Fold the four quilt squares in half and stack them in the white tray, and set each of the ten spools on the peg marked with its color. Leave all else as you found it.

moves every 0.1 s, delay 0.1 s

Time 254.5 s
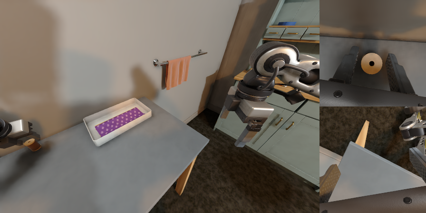C537 R557570308500600500491500400108e617537275 L362597317474589539584500554043e368538225

L500506500
L500506500
L500506500
L500505500
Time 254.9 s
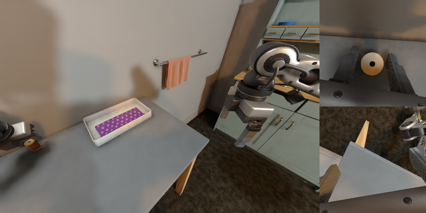C537 R557570308500600500491500400108e617537275 L362600318475588540584500554043e368539225

L500505500
L500506500
L500506499
L501505499
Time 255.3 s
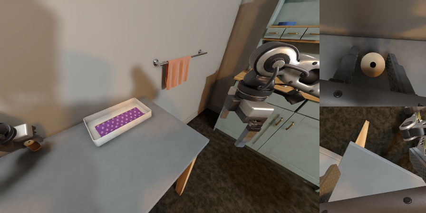C537 R557570308500600500491500400108e617537275 L362603317475588540584500554043e368539225

L501504500
hold
hold
hold
L500500500500500500496
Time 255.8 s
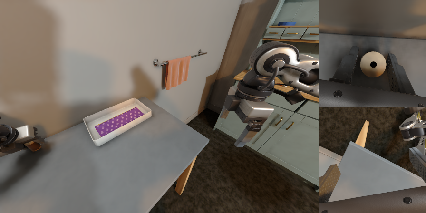C537 R557570308500600500491500400108e617537275 L362604317475588540584500554043e368539226

hold
L500500500500500500496
hold
L500500500500500500496
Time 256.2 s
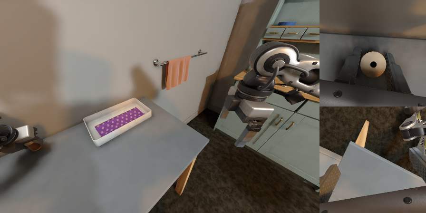C537 R557570308500600500491500400108e617537275 L362604317475588540584500554032e368539226

hold
L500500500500500500496
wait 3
L500495500
L500490500
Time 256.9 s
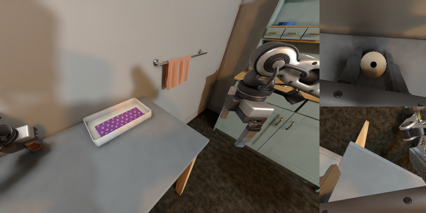C537 R557570308500600500491500400108e617537275 L362602317475588540584500554032e368539226

L500481500
L500473499
L499466498
L497466495500499500500
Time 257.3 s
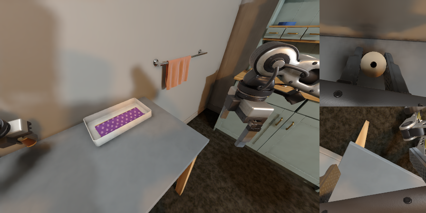C537 R557570308500600500491500400108e617537275 L362590317474588540584500555032e368537224

L493474486500493500500
L488484477500487500500
L485490471500485500500
L484492469500484500500e502498479
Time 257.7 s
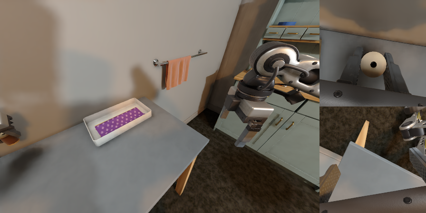C537 R557570308500600500491500400108e617537275 L357583308469588535574499567031e368535217

L484494468500484500500e501500479
L484495468499484500500e502500480
L485497468499484500500e502498481
L485499468500484500500e503499481
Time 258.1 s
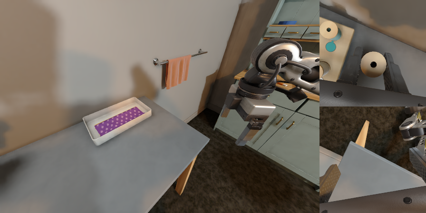C537 R556569308500600500491500400108e617536276 L350580292460588525553500585032e370533207

L485500468500484500500
L485501468500484500500
L485501468500484500500
L485500468500483500500
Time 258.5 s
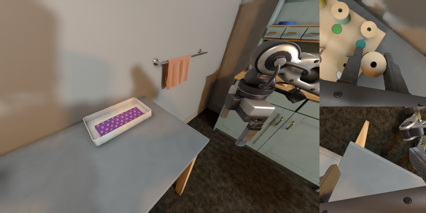C537 R556569308500600500491500400108e617536276 L344580280456588516534499594031e372533198

L485501468500483500500
L485502468500484500500
L485502468499484500500
L486504471499485500500
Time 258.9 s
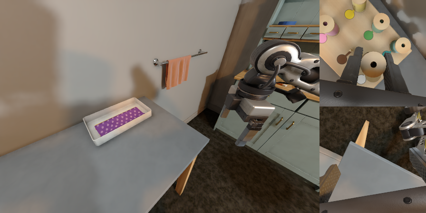C537 R557569308500600500491500400108e617536276 L337581265453588505509500600031e375531192

L491511480500490500500e504503490
L495517488500495500500e502503496
L498516496500498500500
L500512499
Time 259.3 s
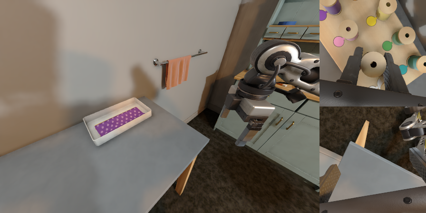C537 R557569308500600500491500400108e617536276 L334587259453588500498500600032e376532189

hold
L500501500
L500500500
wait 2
L500501500
L500502500
